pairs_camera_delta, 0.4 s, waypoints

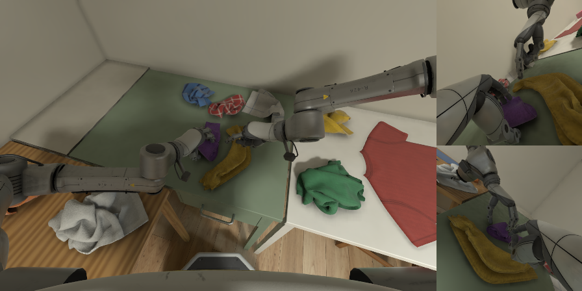R 99 9 681, -22 49 84, -86 -50 7, 0, tips 27 86 102, 31 119 131, 5 43 70, -11 41 64. L -52 11 705, 24 27 93, -53 84 -11, 62, tips 12 -12 134, 25 -90 135, 6 -90 135, -12 -91 132. Base. Head 0 53. Camera 1388, 0 -59 -80

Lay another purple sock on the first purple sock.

R: position x=+0 y=+0 z=+0 thumb thumb_x=+0 thumb_y=+0 thumb_z=+1 index index_x=+0 index_y=+0 index_z=+0 middle middle_x=+0 middle_y=+0 middle_z=-1 ring ring_x=+0 ring_y=+0 ring_z=+0 | L: position x=+0 y=+4 z=+13 rotation rx=-11.8 ry=-5.6 rz=+7.6 grip=+1 thumb thumb_x=+0 thumb_y=+0 thumb_z=+0 index index_x=+0 index_y=+0 index_z=+0 middle middle_x=+0 middle_y=+0 middle_z=+0 | base forward=+0 left=+0 turn_left=+0.0 | head pan=+0.1 tilt=+0.1
